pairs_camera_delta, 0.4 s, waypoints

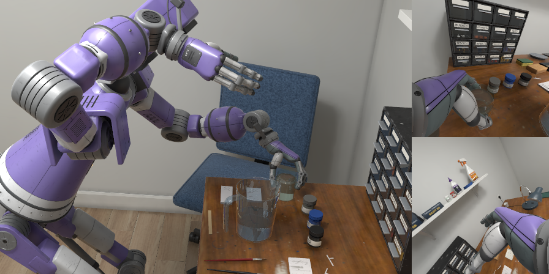R 82 -146 1148, 84 22 50, 36 49 -80, 96, tips 15 -12 123, 21 106 124, 4 106 125, -13 107 122. L 247 145 1650, -9 98 -17, -99 -8 7, 59, tips 16 -9 125, 21 -81 126, 4 -85 126, -13 -81 122. Camera 935, 4 -88 -46

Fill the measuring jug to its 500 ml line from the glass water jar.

R: position x=+0 y=+0 z=+0 | L: position x=+0 y=-4 z=-2 grip=-18 thumb thumb_x=+2 thumb_y=-43 thumb_z=-11 index index_x=-1 index_y=+22 index_z=-5 middle middle_x=+0 middle_y=+14 middle_z=-3 ring ring_x=+1 ring_y=+5 ring_z=-1
